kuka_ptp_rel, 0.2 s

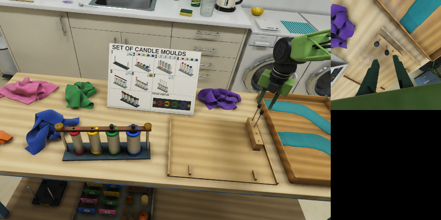R joints 18 37 87 1 55 44, 880 -262 183, 0 1 -100, -89 -46 -1, 36. Torso joints 570. Base. Camera 473 441 760, 63 -37 -68, -45 -89 8

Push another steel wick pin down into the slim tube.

PTP_REL {A1 0.17, A2 0.63, A3 0.54, A4 0.01, A5 -1.15, A6 -0.18}
